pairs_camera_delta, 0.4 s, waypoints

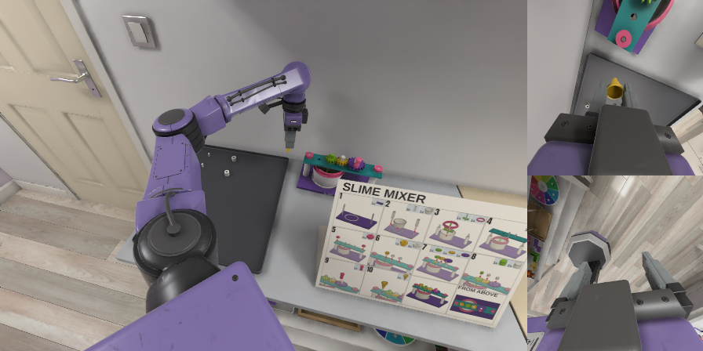R 451 455 126, 0 69 72, 53 61 -59, 94. L 86 -115 767, 0 69 72, -2 72 -69, 29. Base. Head 58 46. Camera 646, 0 -69 -72

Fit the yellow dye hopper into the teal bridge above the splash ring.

R: position x=+0 y=+0 z=+0 | L: position x=+105 y=+7 z=-14 rotation rx=-0.3 ry=+10.6 rz=+11.2 grip=-12 | base forward=+0 left=+0 turn_left=+0.0 | head pan=-0.1 tilt=+0.0
